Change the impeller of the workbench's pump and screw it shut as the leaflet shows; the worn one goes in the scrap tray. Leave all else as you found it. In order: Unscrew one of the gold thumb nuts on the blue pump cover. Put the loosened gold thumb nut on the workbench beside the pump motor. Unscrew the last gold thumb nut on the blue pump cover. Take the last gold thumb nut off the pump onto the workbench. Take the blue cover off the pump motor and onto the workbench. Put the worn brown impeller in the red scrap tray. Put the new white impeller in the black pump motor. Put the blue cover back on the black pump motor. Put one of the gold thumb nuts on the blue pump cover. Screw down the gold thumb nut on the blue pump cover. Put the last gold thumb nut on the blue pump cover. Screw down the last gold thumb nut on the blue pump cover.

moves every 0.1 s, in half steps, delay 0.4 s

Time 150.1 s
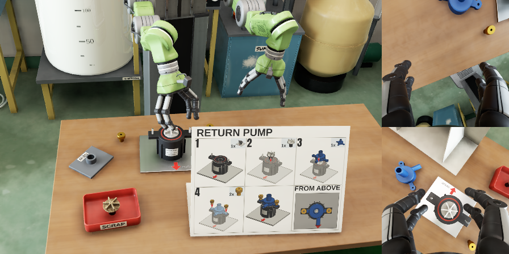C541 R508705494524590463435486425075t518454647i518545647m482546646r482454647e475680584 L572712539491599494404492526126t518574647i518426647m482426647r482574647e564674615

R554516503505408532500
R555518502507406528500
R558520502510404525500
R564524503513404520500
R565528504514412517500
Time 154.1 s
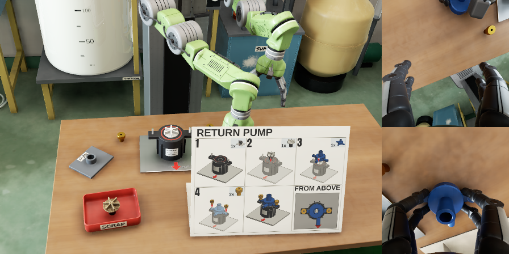C541 R549739499500600500592500462058t518463647i518537647m482538647r482463647e504673562 L572712539491599494404492526126t518574647i518426647m482426647r482574647e564674615

R498480501t500513497i500482496m500482496r500518496
R500474503t500512498i500483497m500483497
R500474503
R498478504r500517497
R498482501
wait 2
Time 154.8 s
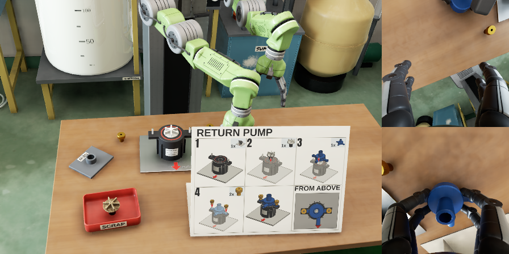C541 R549735499500600500592500462054t519465646i518536646m482536646r482465646e504671562 L572712539491599494404492526126t518574647i518426647m482426647r482574647e564674615

R498498504
hold
hold
R491474502
R482450499500496500500
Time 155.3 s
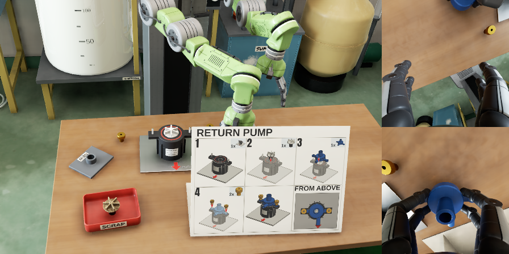C541 R549732499500600500592500461054t519465646i518536646m482536646r482465646e504671562 L572712539491599494404492526126t518574647i518426647m482426647r482574647e564674615

R466428499498488501500
R454416501500482503500
R443410499501476502500
R431416497501472502500
R417428495501468502500e462484497 Le500498497
